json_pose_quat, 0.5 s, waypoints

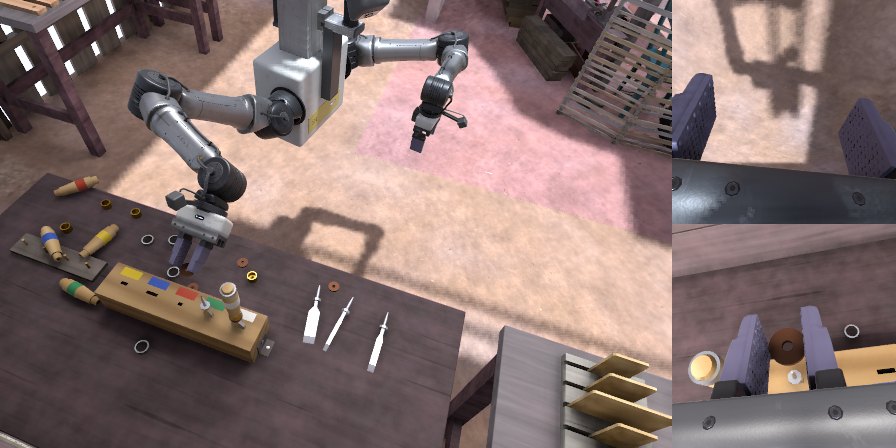R 254 -807 291, 14 -89 -44, -99 -16 3, 27. L 449 2 107, 0 0 -100, 0 -100 0, 94. Base. Camera 678 -1064 983, -26 56 -79, 87 49 6
{"right": {"position": [0.254, -0.807, 0.291], "rotation": [0.351, 0.653, -0.542, 0.395], "gripper": 0.027}, "left": {"position": [0.449, 0.002, 0.107], "rotation": [0.000, 1.000, 0.000, 0.000], "gripper": 0.094}, "base": [0.000, 0.000, 0.000]}

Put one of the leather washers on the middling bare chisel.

{"right": {"position": [0.262, -0.803, 0.199], "rotation": [0.348, 0.657, -0.537, 0.399], "gripper": 0.000}, "left": {"position": [0.449, 0.002, 0.108]}}
